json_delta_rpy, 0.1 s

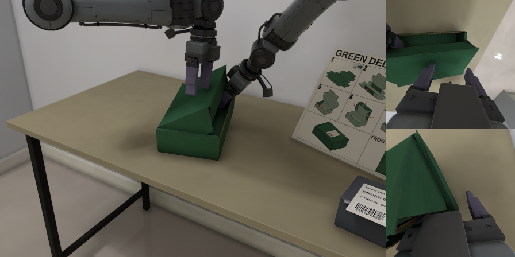R 461 37 85, 11 54 -83, 99 -4 11, 75. L 262 37 189, -11 1 -99, -99 -4 11, 74. Base. Camera -539 -381 522, 79 42 -45, 48 -88 2

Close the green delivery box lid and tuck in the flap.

{"right": {"position": {"x": -3.2, "y": 0.5, "z": -0.6}}, "left": {"grip": 0.81}}
